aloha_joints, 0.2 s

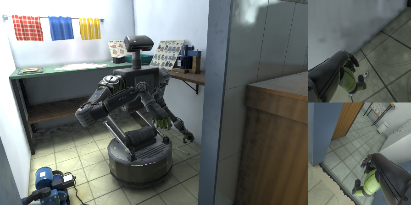R joints 66 50 -54 122 54 -90 52, 471 -184 607, 1 0 -100, 99 13 1, 23, tips 17 21 106, 17 73 107, 6 44 74, -10 40 66, -21 39 60. L joints -37 15 3 97 -24 -57 95, 157 405 157, -1 -4 -100, -26 -97 4, 14, tips 17 -27 106, 17 -68 108, 6 -43 74, -10 -40 66, -22 -39 59. Torso joints 13. Base. Camera 1093 -728 1027, -74 60 -32, 64 77 -3
[-0.647, 0.268, 0.054, 1.699, -0.427, -1.002, 1.664, 0.15, 0.017, -0.027, 0.106, 0.017, -0.068, 0.108, 0.006, -0.043, 0.074, -0.010, -0.040, 0.066, -0.022, -0.039, 0.059, 1.146, 0.879, -0.945, 2.132, 0.947, -1.576, 0.908, 0.24, 0.017, 0.021, 0.106, 0.017, 0.073, 0.107, 0.006, 0.044, 0.074, -0.010, 0.040, 0.066, -0.021, 0.039, 0.060, 0.013, 0.000, 0.000, 0.000]

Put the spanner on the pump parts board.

[-0.656, 0.244, 0.097, 1.624, -0.438, -0.950, 1.723, 0.15, 0.017, -0.027, 0.107, 0.017, -0.068, 0.108, 0.006, -0.043, 0.074, -0.010, -0.040, 0.066, -0.021, -0.039, 0.059, 1.146, 0.878, -0.945, 2.132, 0.946, -1.576, 0.908, 0.25, 0.017, 0.020, 0.106, 0.017, 0.074, 0.108, 0.006, 0.044, 0.074, -0.010, 0.040, 0.066, -0.021, 0.039, 0.060, 0.013, 0.000, 0.000, 0.000]
